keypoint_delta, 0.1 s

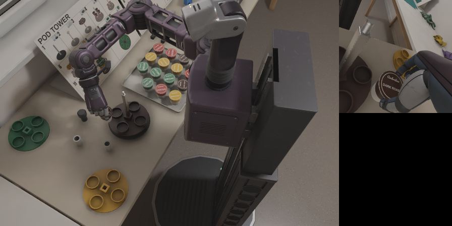R -227 877 584, 0 100 -1, 40 -1 -92, 26, tips 13 12 105, 13 63 105, 5 38 52, -9 36 47, -18 35 43. Base. Camera 999, 0 83 55, 100 0 0

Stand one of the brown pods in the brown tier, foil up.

R542509495502500483501500517t500511499i501490498m500500500r500500500l500500500 B500500500
